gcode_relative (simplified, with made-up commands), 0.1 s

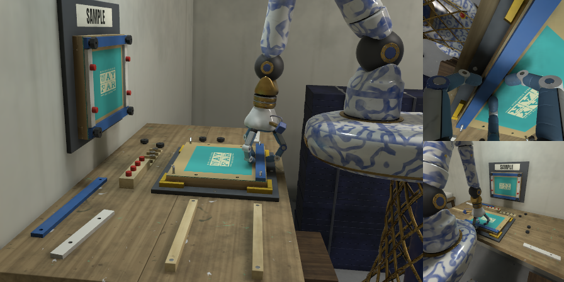R 352 49 39, 6 0 -100, 100 1 6, 44, tips 0 -30 132, 26 15 132, -26 15 132. Base. Camera 360 1117 384, 11 -96 -27, -99 -12 3

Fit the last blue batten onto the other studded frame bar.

G91 G1 X0.1 Y0.1 Z8.4 A0.0 B0.0 C0.0 S43.0
